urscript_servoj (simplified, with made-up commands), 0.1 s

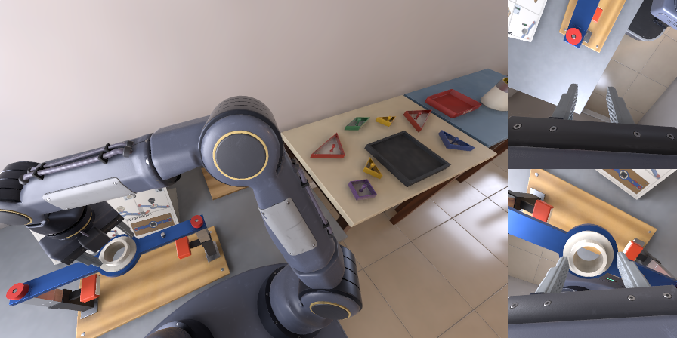R joints -51 48 17 75 -21 78 42, 310 198 289, 0 -1 -100, 50 -86 0, 68. L joints -2 -19 -25 100 -26 89 -92, 241 439 371, 0 0 -100, -93 -36 0, 41. Torso joints 501. Base. Camera 41 -28 759, 57 -26 -78, -41 -91 0
right: servoj([-0.8918, 0.8442, 0.2901, 1.3131, -0.3738, 1.3570, 0.7404])
right: rq_move(98)
left: servoj([-0.0403, -0.3245, -0.4329, 1.7490, -0.4543, 1.5490, -1.6020])
left: rq_move(161)
set_torso([0.501])
set_base([0.000, 0.000, 0.0000])

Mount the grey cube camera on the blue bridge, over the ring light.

right: servoj([-0.8271, 0.7628, 0.2869, 1.3524, -0.3698, 1.3825, 0.6777])
right: rq_move(65)
left: servoj([-0.0404, -0.3248, -0.4316, 1.7493, -0.4546, 1.5495, -1.6006])
set_base([0.000, 0.000, -0.0001])
